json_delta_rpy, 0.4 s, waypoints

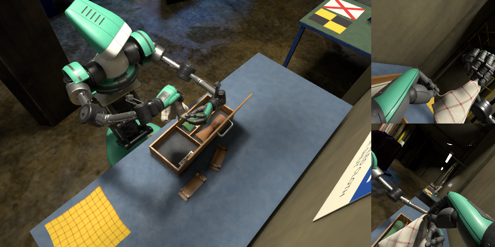R 542 22 1276, -10 56 -82, -15 81 57, 0, tips 17 43 125, 22 53 127, 5 44 123, -12 47 121, -28 49 109. L 601 51 1168, -53 -85 -6, -83 53 -18, 0, tips 13 -49 123, 22 -50 126, 3 -50 125, -13 -47 122, -27 -49 110. Base. Camera 1064 -425 2069, -40 40 -82, 69 73 2

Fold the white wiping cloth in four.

{"right": {"position": {"x": -1.1, "y": -7.5, "z": 2.0}, "rotation": {"roll": 0.2, "pitch": 0.1, "yaw": -4.2}, "thumb": {"thumb_x": 4.0, "thumb_y": 39.4, "thumb_z": -23.6}, "index": {"index_x": -3.6, "index_y": -26.6, "index_z": -12.9}, "middle": {"middle_x": 0.1, "middle_y": -6.7, "middle_z": -4.9}, "ring": {"ring_x": 0.0, "ring_y": 0.1, "ring_z": 0.1}, "little": {"little_x": 0.5, "little_y": 0.2, "little_z": -0.1}}, "left": {"position": {"x": -6.2, "y": 11.2, "z": 21.5}, "rotation": {"roll": 8.1, "pitch": -11.7, "yaw": 6.6}, "thumb": {"thumb_x": 6.9, "thumb_y": -34.4, "thumb_z": -21.0}, "index": {"index_x": -4.5, "index_y": 24.5, "index_z": -12.2}, "middle": {"middle_x": 1.5, "middle_y": 9.9, "middle_z": -5.7}, "ring": {"ring_x": 0.0, "ring_y": 0.1, "ring_z": 0.0}, "little": {"little_x": 0.0, "little_y": -0.6, "little_z": -0.1}}}
